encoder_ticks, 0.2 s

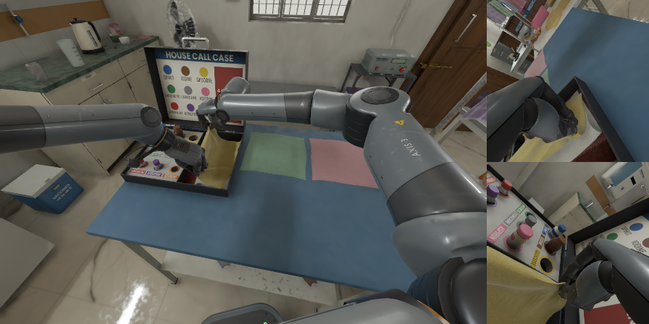R joints 87 41 -88 77 83 -29 3, 745 -1 107, 28 2 -96, 56 81 18, 0, tips 17 40 122, 24 55 125, 6 52 123, -14 43 56. L joints 97 62 -99 105 137 -42 -75, 542 57 74, 21 -8 -97, 32 95 -1, 0, tips 16 -40 124, 24 -48 124, 6 -50 126, -14 -43 56. Torso joints 563. Base. Head -11 46. Camera 130 -16 519, 68 -14 -72, -20 -98 0
3037,2518,1048,2924,2988,1721,2080,0,17,40,122,24,55,125,6,52,123,-14,43,56,3155,2757,922,3242,3603,1575,1190,0,16,-40,124,24,-48,124,6,-50,126,-14,-43,56,563,0,0,2048,1918,2569

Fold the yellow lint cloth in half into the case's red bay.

3038,2515,1043,2921,2988,1726,2082,0,19,51,118,23,46,122,6,47,121,-13,42,57,3155,2757,922,3242,3602,1576,1190,0,19,-59,117,23,-39,120,6,-40,120,-13,-43,56,563,0,0,2048,1918,2569
